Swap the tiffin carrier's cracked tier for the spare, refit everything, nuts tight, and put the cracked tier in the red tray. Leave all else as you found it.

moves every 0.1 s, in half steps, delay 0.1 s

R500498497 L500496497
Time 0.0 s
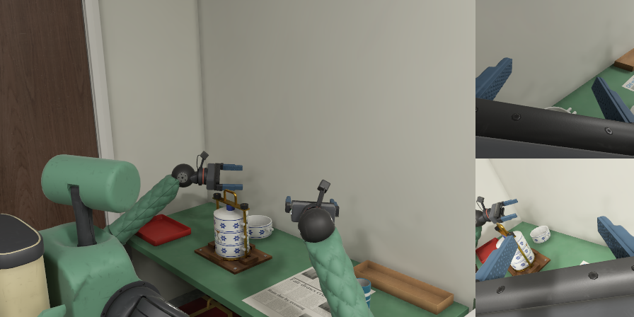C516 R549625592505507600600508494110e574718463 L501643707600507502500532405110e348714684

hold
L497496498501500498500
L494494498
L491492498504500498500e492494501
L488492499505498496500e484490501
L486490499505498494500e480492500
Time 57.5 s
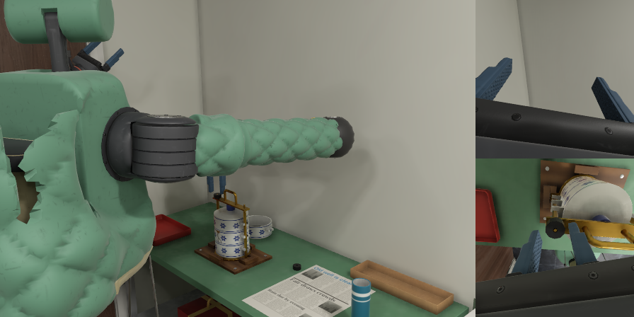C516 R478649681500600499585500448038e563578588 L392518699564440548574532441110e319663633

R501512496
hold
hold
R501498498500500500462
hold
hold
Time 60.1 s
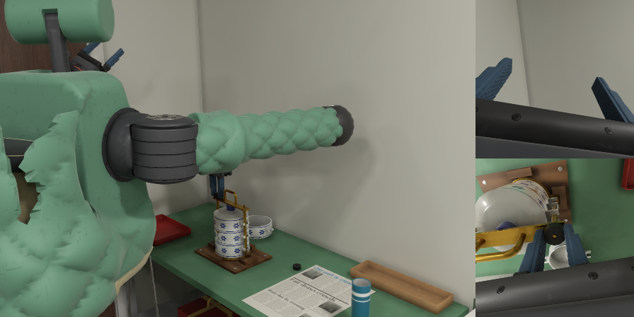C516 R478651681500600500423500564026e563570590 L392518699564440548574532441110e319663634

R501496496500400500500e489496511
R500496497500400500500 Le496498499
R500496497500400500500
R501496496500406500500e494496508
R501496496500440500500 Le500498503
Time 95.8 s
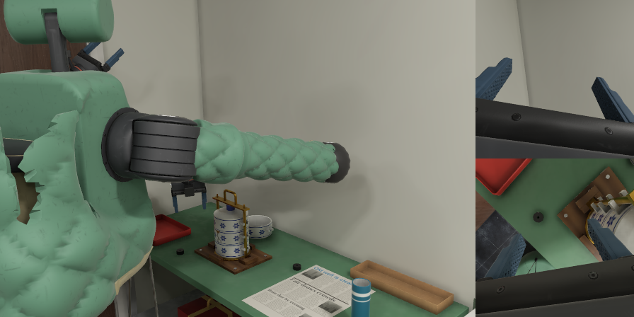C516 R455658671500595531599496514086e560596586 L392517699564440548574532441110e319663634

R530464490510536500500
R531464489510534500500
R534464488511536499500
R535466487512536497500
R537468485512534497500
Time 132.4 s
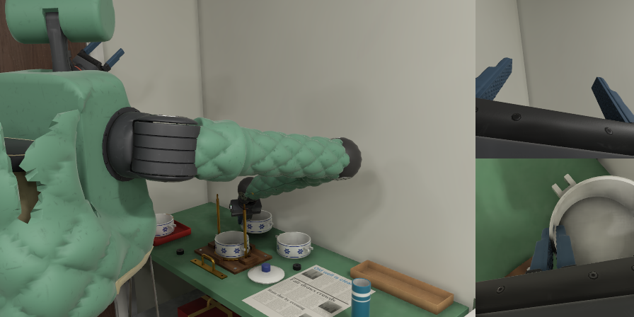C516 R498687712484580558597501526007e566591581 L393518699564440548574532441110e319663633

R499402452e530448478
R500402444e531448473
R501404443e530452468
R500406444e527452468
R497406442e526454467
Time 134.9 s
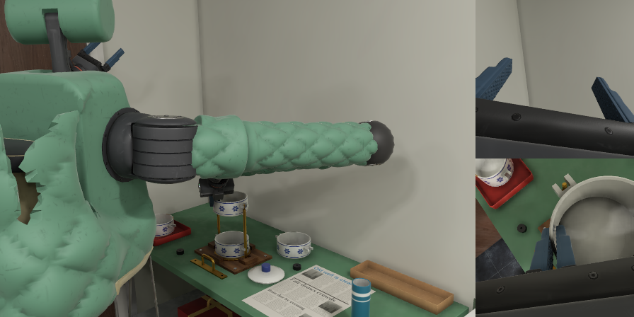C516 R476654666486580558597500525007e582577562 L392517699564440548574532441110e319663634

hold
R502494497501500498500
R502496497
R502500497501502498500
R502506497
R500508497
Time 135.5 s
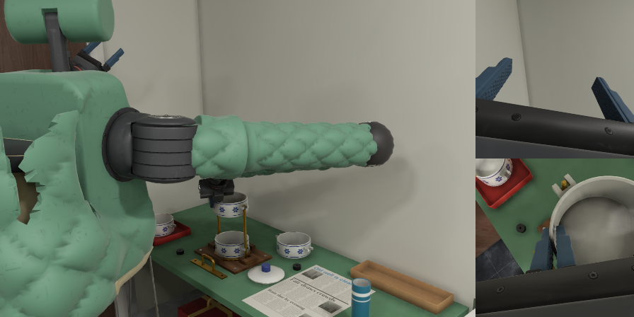C516 R476654666486580559597499524007e582578562 L392517699564440548574532441110e319663633

R500506497
hold
R502498497
hold
R501496496
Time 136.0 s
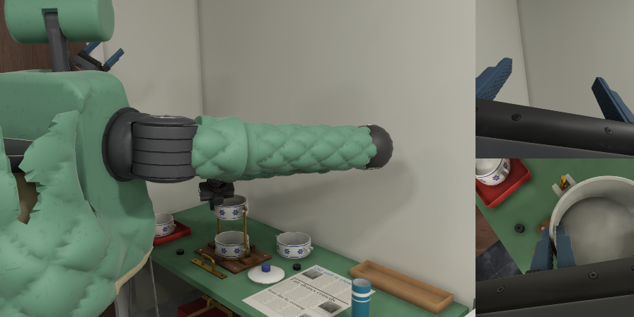C516 R476657666486580559597499524007e581579562 L392517699564440548574532441110e319663633

hold
hold
R501514496
R500534497e494518508
R500550497e491528508
R501554498e490534507
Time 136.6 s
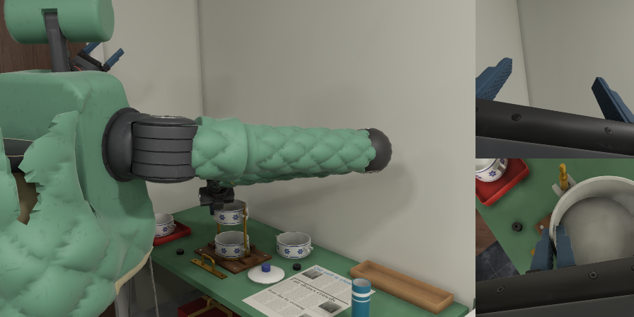C516 R476662666486580559597499524007e581582562 L392517699564440548574532441110e319663633

R502558497e489540504
R501556496e489540504
R501544496e490534503
R501532496e491522505
R501520496e492512507
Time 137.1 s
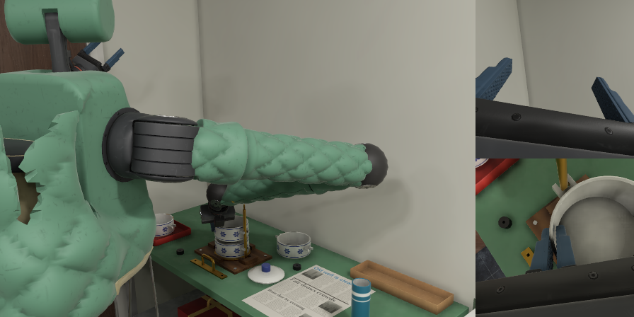C516 R476677666486580559597499524007e579591562 L392517699564440548574532441110e319663634

R501514496
hold
hold
hold
R501500498500500500521
hold
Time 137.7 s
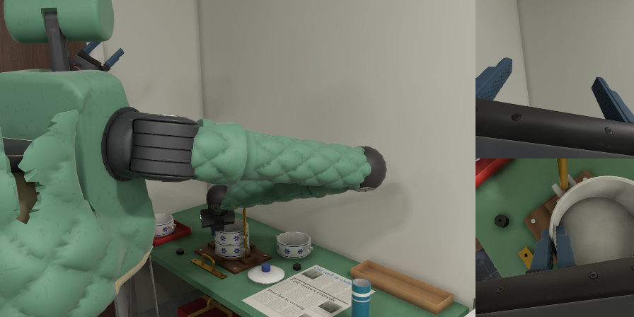C516 R476680666486580559597499524007e578593563 L392517699564440548574532441110e319663633

hold
R501500498
hold
hold
R502486491
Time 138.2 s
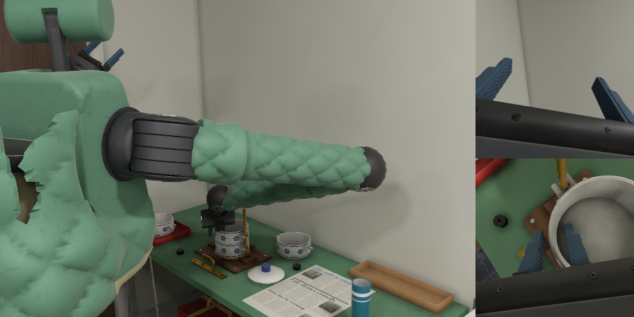C516 R476680666486580559597499524028e578594563 L392518699564440548574532441110e319663633

R503466482
R510442477e517464488
R517424475e521452483
R534418486500504500500e521448479
R560428508500508500500e521448476
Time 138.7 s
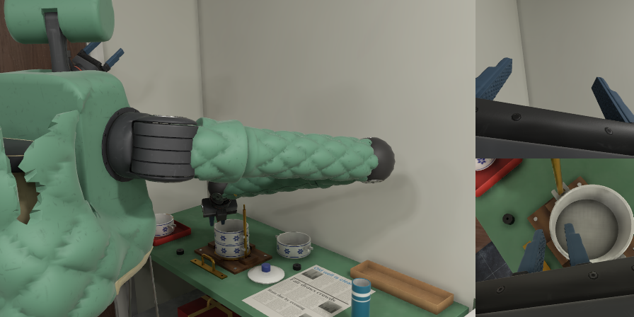C516 R479667662487580559597499523028e582587559 L392517699564440547574532441110e319663633

R579436525500510500500e521444476
R590440537499512502500e519448475
R592448535499514502500e515458477
R594452535500516500500e513468477
R596470529500516500500e511482476
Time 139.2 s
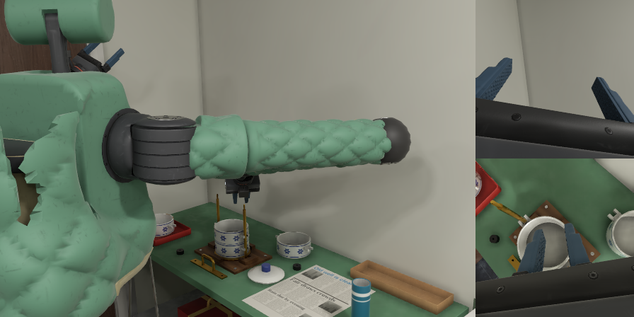C516 R501651670493580560599500512028e588573550 L393518699564440548574532441110e319663634

R601498520500518500500e507494480
R593536503500520500500
R571566489500520500500
R553588477500518500500e499552484
R536596470500514500500e496554489
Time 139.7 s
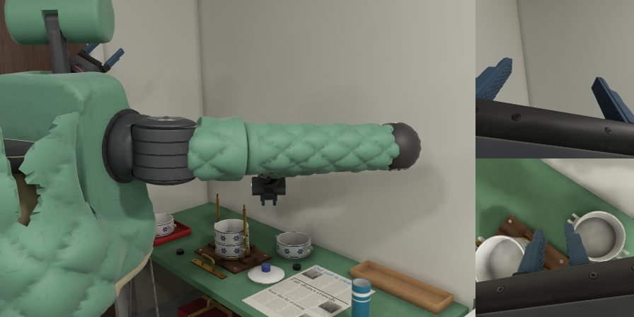C516 R525659673503580560600500495028e591574542 L393517699564440548574532441110e319663634

R525584471500510500500e494548495
R515560477500508500500e495538496
R510530487e495522504
R502512494
hold
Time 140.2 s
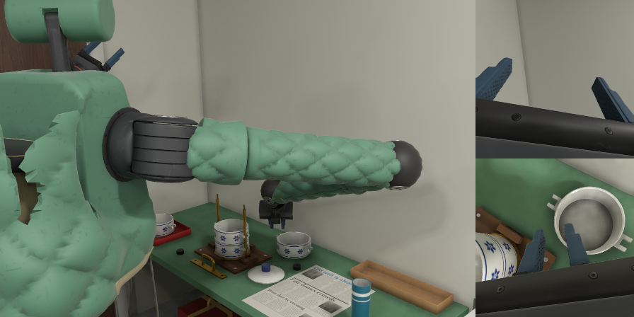C516 R530676668507580559599500487028e591584537 L393517699564440547574532441110e319663633

hold
R500496497500502500500
hold
hold
R500516507
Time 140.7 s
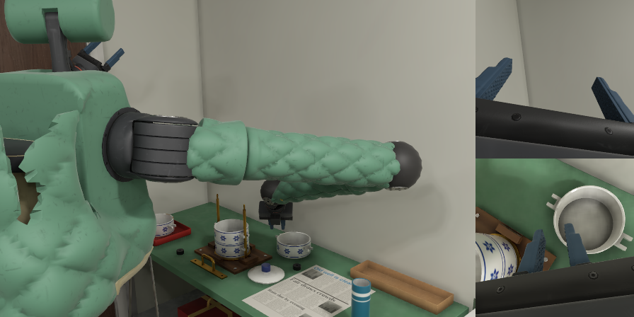C516 R530677667508580559599500487028e591585537 L393517699564440548574532441110e319663633

R501536516
R501548518e482526537
R501554521
R503550520
R500542513
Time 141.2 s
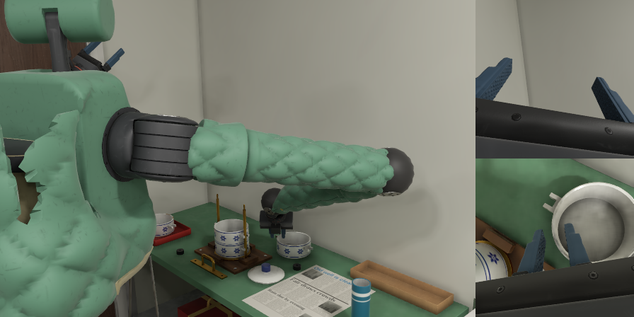C516 R531688673508581559599500487028e588590542 L393517699564440548574532441110e319663633

R502530507
R501522506
R499510502
R500502500
hold
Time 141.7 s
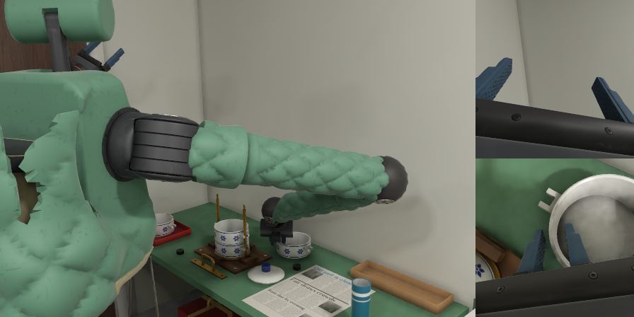C516 R531695675508580559599500487028e586595545 L393517699564440548574532441110e319663633

hold
hold
hold
R498496499
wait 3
R500496497500500500472
hold
hold
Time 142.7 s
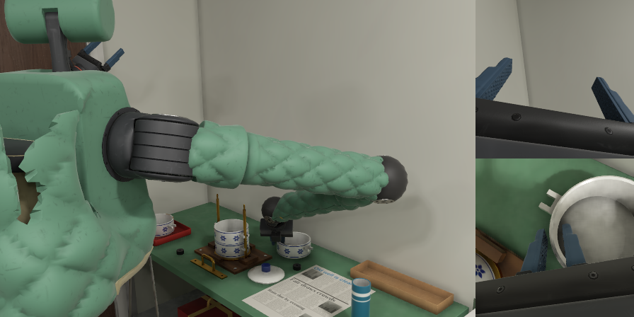C516 R531695675508580559599500487011e586595545 L393517699564440548574532441110e319663633

hold
R498486499e497490513
R498464499e501478511
R494436501e505466509
R489410504e505458514
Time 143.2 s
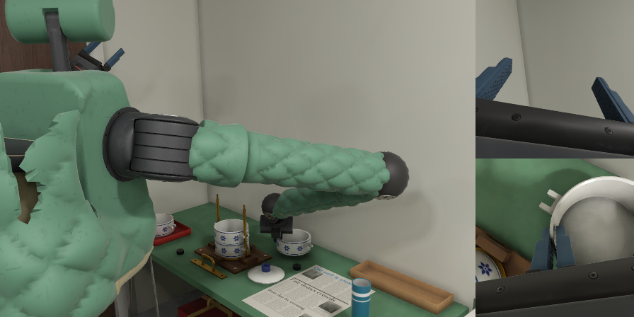C516 R531691675507581559599501486007e586593545 L393518699564440548574532441110e319663633

R481398511e502458517
R474392518e499456524
R470394522e496454532
R470394522e494450534
R470392522e493452532
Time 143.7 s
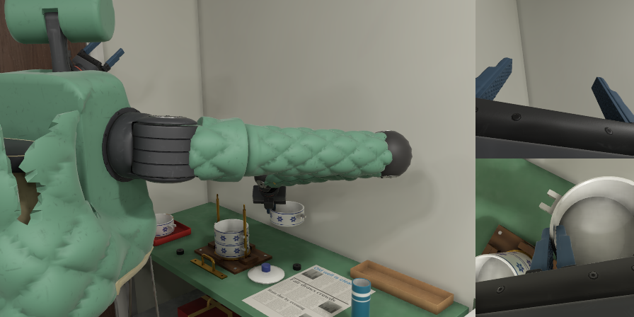C516 R525664680507581559599501486007e588580547 L393517699564440548574532441110e319663633

R467390523501498498500e489450537
R458398518e486454542
R442410513
R423430509
R408458502e470488562
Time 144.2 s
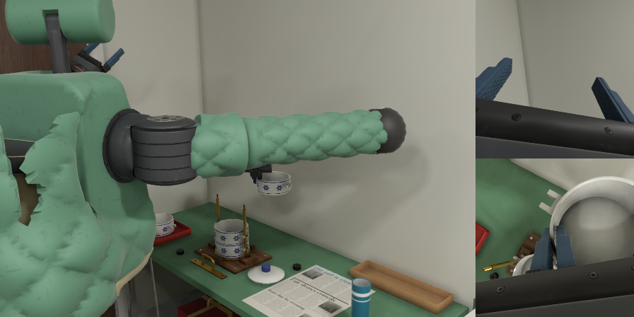C516 R512638685507580559599501487007e586567555 L393517699564440548574532441110e319663634

R396482488 Le500498497
R395496475
R405504460
R411514442
R433510443500498500500
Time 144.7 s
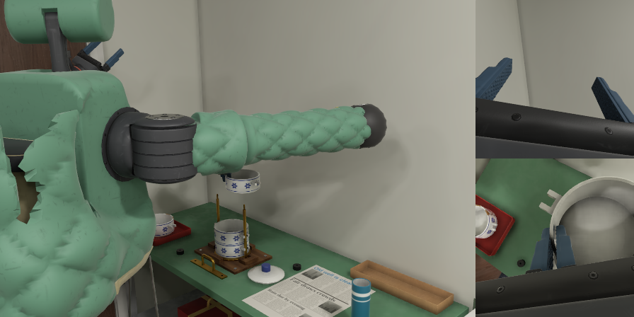C516 R485636679507580559599500487007e579567569 L392518699564440548574532441110e319663633

R454508455e485514519
R475504471e489506514
Re493502510
hold
hold
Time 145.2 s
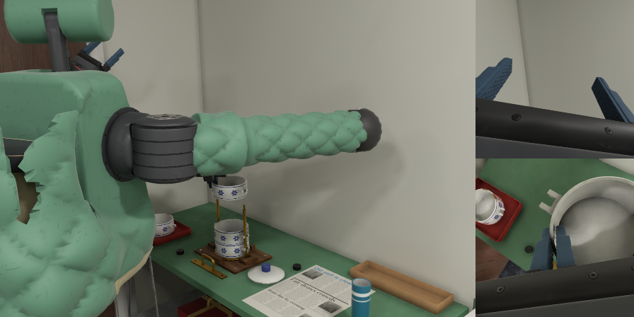C516 R476639671506580559599501488007e577570572 L392517699564440548574532441110e319663633

R501496496
R501496496500500497500
R501498496
R501516496
R501536496501500496500
R502548497e491532508
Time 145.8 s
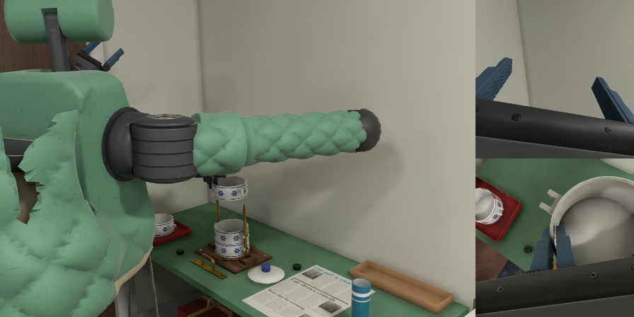C516 R476640671507581559599500488007e576571572 L392517699564440548574532441110e319663633

R502550497e494532505
R501540496e495528504
R501528496e495522504
R501512496e496508505
hold
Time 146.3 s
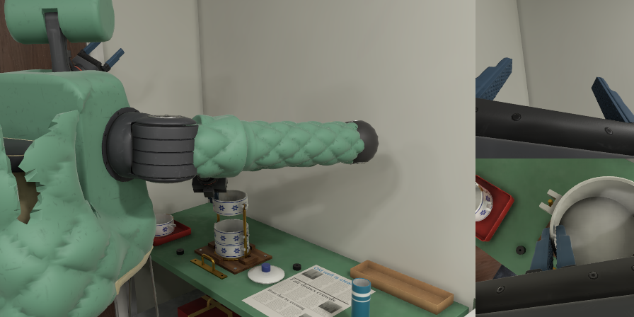C516 R476653671508580559599499488007e575579573 L393517699564440548574532441110e319663633

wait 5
R502496497
hold
hold
hold
R501500496
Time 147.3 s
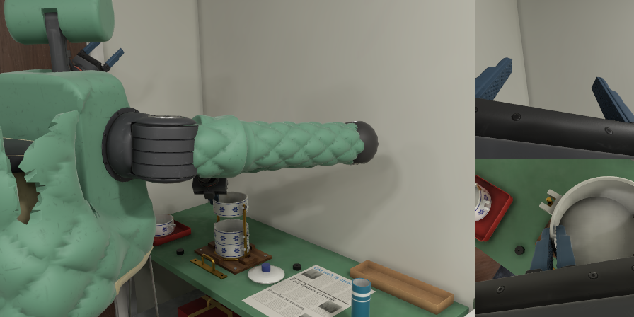C516 R476654671508580559599499488007e575579573 L392517699564440548574532441110e319663634

R501506496
R502508497
R501506498
R500502497
hold
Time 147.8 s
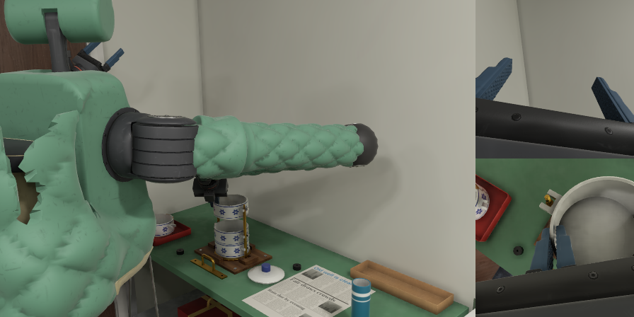C516 R476656671508580559599499488007e575580573 L392518699564440548574532441110e319663634

hold
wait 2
R501518496
R501538496e495522504
R501544496e492528504
R502536497e492524504
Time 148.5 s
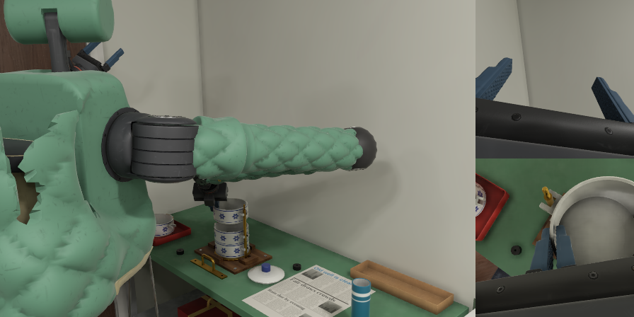C516 R476661671508580559599499488007e574583573 L392517699564440548574532441110e319663633

R501528496e491522505
R500516497e496510505
hold
hold
hold
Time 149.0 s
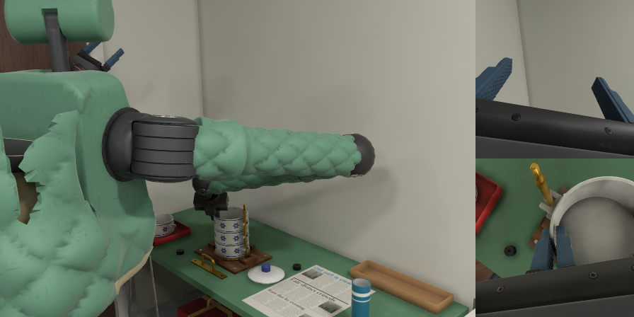C516 R476668671508580559599499488007e573587573 L392517699564440548574532441110e319663633

R501500498500498500540
R501500498500498500540
R502500497500500500540
R502500497501500498538
R500498497
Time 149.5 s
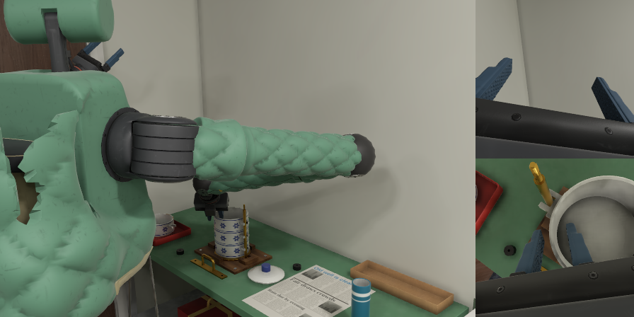C516 R477668671507580559599499489043e573587573 L392518699564440548574532441110e319663633

R500498497500500500500
R501494496
R500476490
R497456480
R499440469e512470491
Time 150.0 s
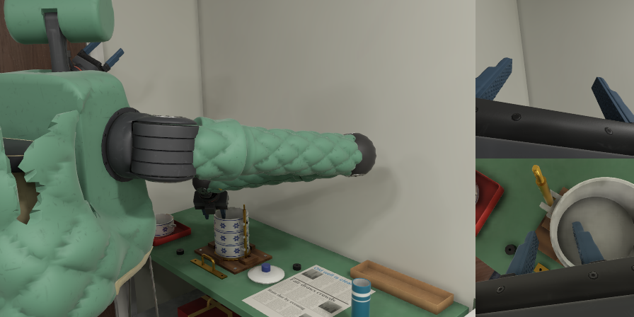C516 R476666670507580559599499489048e574587572 L392518699564440548574532441110e319663633

R504436458e519464482
R515456438500496500500e530472460
R525486421497492500500e538486441
R535512411497492500500e538502428
R539524409499492502500e538508418
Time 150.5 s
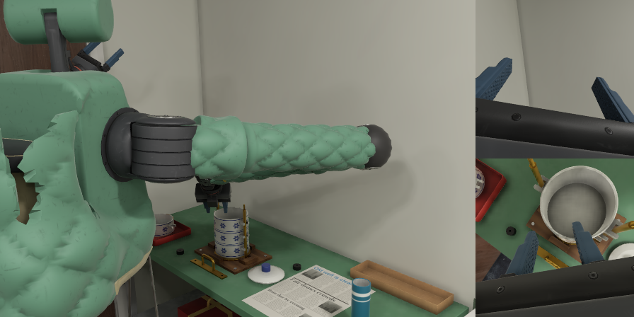C516 R480656655505581559600499493048e581580563 L392517699564440547574532441110e319663634

R547532410499490502500e539508406
R555536416497488500500e538502401
R562540426497490500500e534502400
R569540437497490500500e528498401
R576544447497490500500e527490402
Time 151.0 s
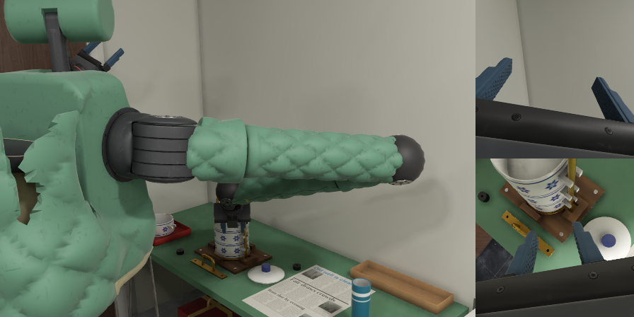C516 R495666633499582558600500502048e592581536 L393517699564440547574532441110e319663633

R581546454498490499500e520488412
R582546459500490500500e515488418
R575542464499490502500e511486430
R556530473497494500500
R537518481498496499500
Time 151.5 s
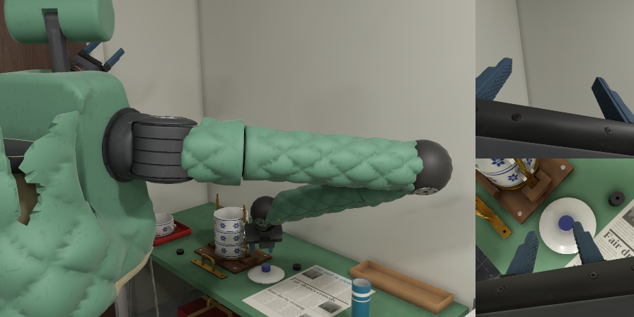C516 R516678622494583556599500511048e597578511 L393517699564440547574532441110e319663634

R517508491
hold
hold
hold
hold
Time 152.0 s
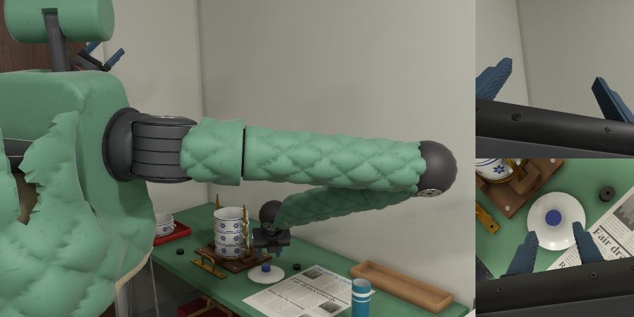C516 R520680620493583556599500512048e598577506 L393517699564440548574532441110e319663633

hold
R496498499
R494498501
R496498499
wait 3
R497512508
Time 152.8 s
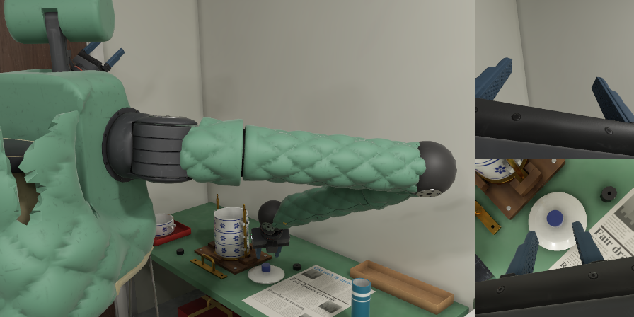C516 R519680620493583556599500512048e598577506 L393517699564440548574532441110e319663633

R495530516
R495540524e493522545
R495544526e492522550
R494538521
R495530516
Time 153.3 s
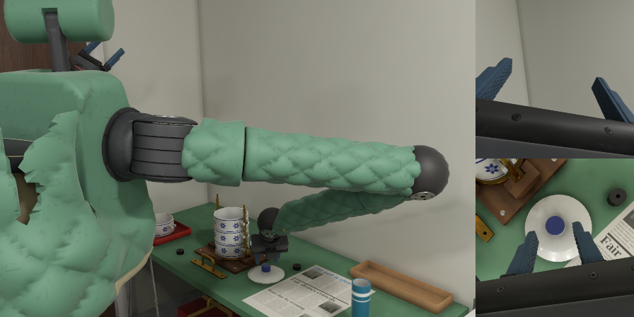C516 R518689625493583555599500512048e597582514 L393517699564440548574532441110e319663633

R497520513
R497518508
R498508503
R499500502
hold
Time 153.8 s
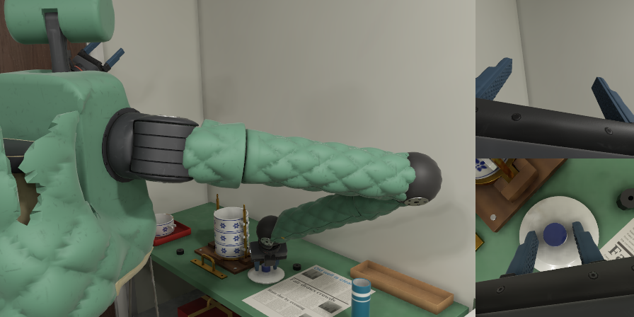C516 R518695629493583555599500512048e595586518 L393517699564440547574532441110e319663634

hold
R498496499500500500460
R498496499500500500460
R498498499500500500460
R500498497500500500460
R500498497500500500490
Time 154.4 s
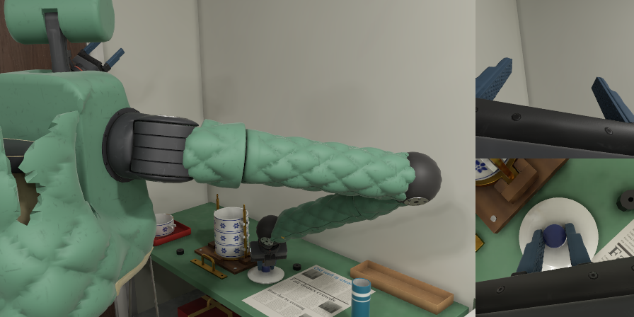C516 R518695629493583555599500512029e595586518 L393517699564440548574532441110e319663634

R498498499500500500490
R498494499500500500490
R498476499e502484507
R496450499e506470502
R490422500500502500500e507460500
R483404499500504500500e507456500
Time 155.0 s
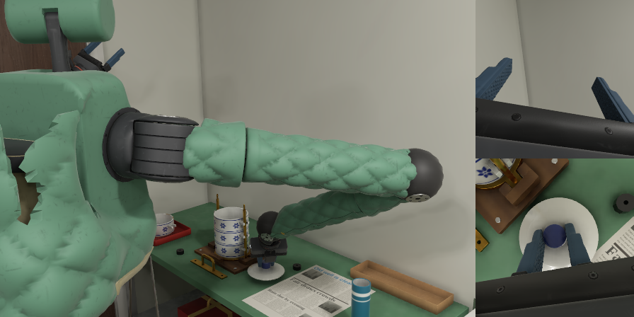C516 R518690629493583555599500512029e596583517 L393517699564440548574532441110e319663633

R474396501500508500500e503460510
R469392504500510500500e503458515
R466394504500510500500e501460521
R466392504500508500500e498458526
R466392504500508500500e499460524
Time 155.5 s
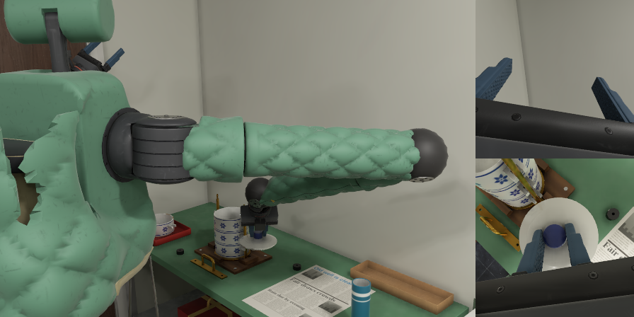C516 R511663630497583556600500505029e597572518 L393517699564440548574532441110e319663633

R465392506501510498500e497458533
R460396512501512498500e493458548 Le500498500
R455406523500510500500e487464566
R445426549500510500500e476468597
R439462569500512500500e467484621
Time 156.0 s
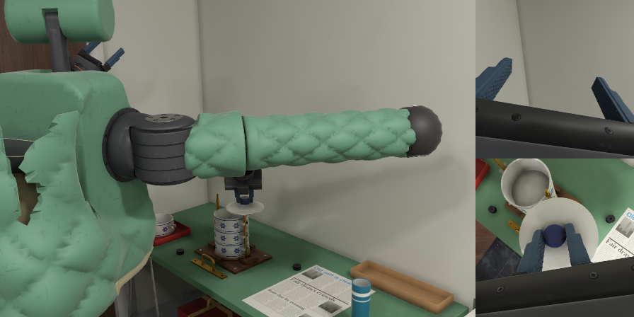C516 R501635633503583556600500496029e596560527 L393517699564440547574532441110e319662633

R442486589500512500500e457498628 Le502500504
R455504594503510500500e454510616
R477522593503510500500e461520594
R495524589502510501500e467516573
R506522568
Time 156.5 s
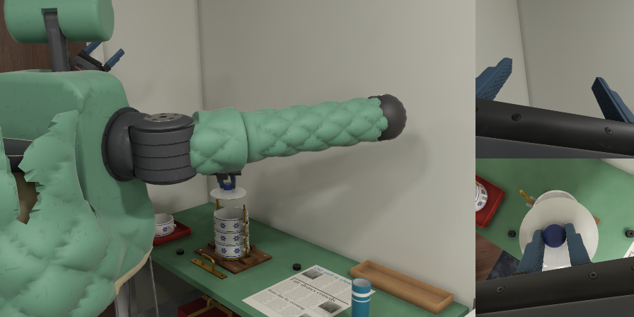C516 R489634657509583555599500485029e586560557 L393518700564440548574532441110e319663633

R511514541501504498500
R508504519
hold
hold
hold
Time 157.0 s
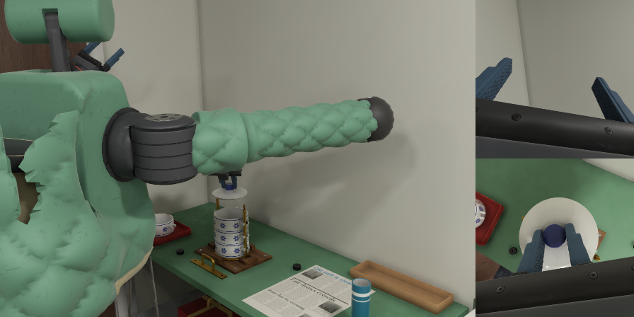C516 R490638668511583555598499482029e582562564 L393517699564440548574532441110e319663633

hold
hold
R504498495
R505498494
hold
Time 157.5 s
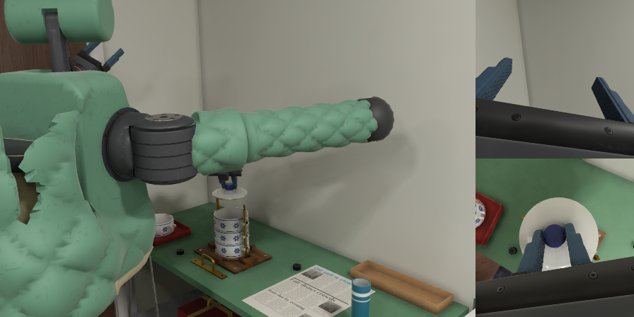C516 R490638668511583555598499482029e582562564 L392518699564440548574532441110e319663633

hold
hold
R500516497
R501538498502500501500
R501554498e493534510
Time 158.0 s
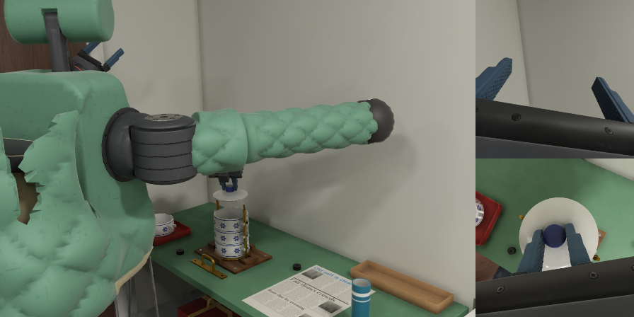C516 R490641668511583555598499482029e582563564 L392517699564440548574532441110e319663633

R501556498e491534511
R501550496e494532508
R499538494
R500524497
R501518496
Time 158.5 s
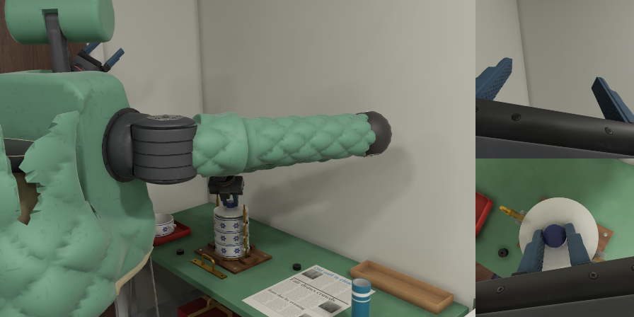C516 R490655668510583555598500482029e581571565 L393517699564440548574532441110e319663634

hold
hold
hold
R501500498500500500540
R501500498500500500540
R501500498500500500540
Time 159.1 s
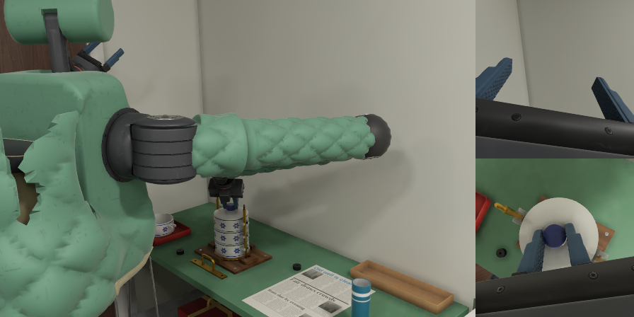C516 R490657668510583555598500482029e581573565 L392517699564440548574532441110e319663634

R500500497500500500540
R500498497500500500536
hold
hold
hold
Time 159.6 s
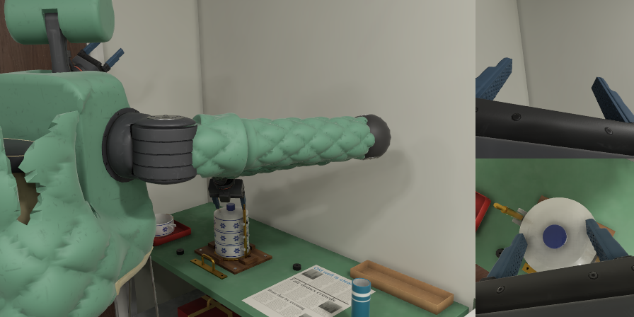C516 R490657668510583555598500482086e581573565 L392518699564440548574532441110e319663634

R500488490
R497470480
R495450471e506474492
R490432460500502500500e507464490
R483438457497508500500e504470498
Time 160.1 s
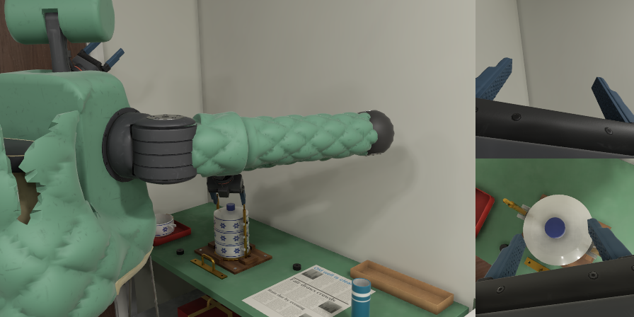C516 R489650664510583555598500482086e582570563 L393517699564440548574532441110e319663634

R475462461496516502500e488490519
R470500464493524502500e479516534
R467542464492528504500e473538542
R466568466492532504500
R465576463491534505500
